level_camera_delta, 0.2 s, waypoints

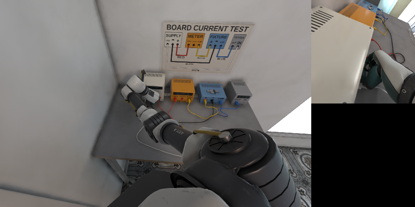R -22 658 609, -10 94 31, 97 16 -16, 0, tips 16 36 105, 19 56 108, 7 45 63, -10 43 56, -22 41 51. Base. Head -40 49. Camera 685, 0 75 66, 100 0 0

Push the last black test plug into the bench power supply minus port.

R499496511501500500500t503516491i503484489m500500501r500500500l501499500 B500500500
